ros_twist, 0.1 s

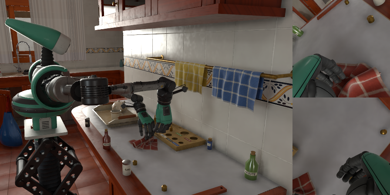R 459 -355 197, 0 76 -65, -1 -65 -76, 33, tips 15 22 125, 21 71 125, 4 71 125, -12 72 122, -28 74 110. L 482 -137 53, -1 -1 -100, -9 100 -1, 40, tips 15 -19 124, 21 -75 125, 4 -75 126, -13 -73 121, -27 -75 109. Base. Camera -86 -1313 591, 43 87 -23, 90 -45 -1

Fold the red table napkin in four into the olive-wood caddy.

right_twist: {linear: {x: 0.000, y: 0.000, z: 0.000}, angular: {x: 0.00, y: 0.00, z: 0.00}}
right_gripper: {position: 0.033}
right_thumb: {thumb_x: 0.000, thumb_y: 0.000, thumb_z: 0.000}
right_index: {index_x: 0.000, index_y: 0.000, index_z: 0.000}
right_middle: {middle_x: 0.000, middle_y: 0.000, middle_z: 0.000}
right_ring: {ring_x: 0.000, ring_y: 0.000, ring_z: 0.000}
right_little: {little_x: 0.000, little_y: 0.000, little_z: 0.000}
left_twist: {linear: {x: -0.003, y: 0.087, z: 0.045}, angular: {x: 0.00, y: 0.00, z: 0.00}}
left_gripper: {position: 0.035}
left_thumb: {thumb_x: 0.001, thumb_y: -0.048, thumb_z: -0.005}
left_index: {index_x: 0.000, index_y: 0.023, index_z: -0.005}
left_middle: {middle_x: 0.000, middle_y: 0.023, middle_z: -0.005}
left_ring: {ring_x: 0.000, ring_y: 0.000, ring_z: 0.000}
left_little: {little_x: 0.000, little_y: 0.011, little_z: 0.000}
cmd_vel: {linear: {x: 0.000, y: 0.000}, angular: {z: 0.00}}
